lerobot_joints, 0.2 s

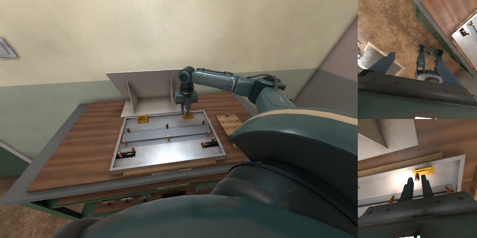R joints 72 66 -74 89 83 -89 52, 476 -409 72, 0 0 -100, -50 -86 0, 21. L joints 150 55 -113 111 -50 105 -126, 333 249 372, 0 0 -100, 0 -100 0, 110. Torso joints 392. Base. Head -39 42. Camera 94 -53 486, 58 -47 -67, -63 -78 0
{"right_j1.pos": 72.0, "right_j2.pos": 65.5, "right_j3.pos": -74.1, "right_j4.pos": 88.7, "right_j5.pos": 82.6, "right_j6.pos": -89.2, "right_j7.pos": 52.5, "right_grip.pos": 19, "left_j1.pos": 149.9, "left_j2.pos": 55.0, "left_j3.pos": -112.6, "left_j4.pos": 110.6, "left_j5.pos": -49.5, "left_j6.pos": 104.9, "left_j7.pos": -125.8, "left_grip.pos": 100, "t1.pos": 391.6, "forward.pos": 0.0, "left.pos": 0.0, "turn_left.pos": 0.0, "pan.pos": -39.0, "tilt.pos": 41.9}

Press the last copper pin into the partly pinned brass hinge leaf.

{"right_j1.pos": 73.2, "right_j2.pos": 68.1, "right_j3.pos": -72.9, "right_j4.pos": 90.1, "right_j5.pos": 83.8, "right_j6.pos": -91.4, "right_j7.pos": 51.4, "right_grip.pos": 19, "left_j1.pos": 150.0, "left_j2.pos": 54.9, "left_j3.pos": -112.6, "left_j4.pos": 110.6, "left_j5.pos": -49.5, "left_j6.pos": 104.9, "left_j7.pos": -125.7, "left_grip.pos": 100, "t1.pos": 391.6, "forward.pos": 0.0, "left.pos": 0.0, "turn_left.pos": 0.0, "pan.pos": -38.9, "tilt.pos": 41.8}
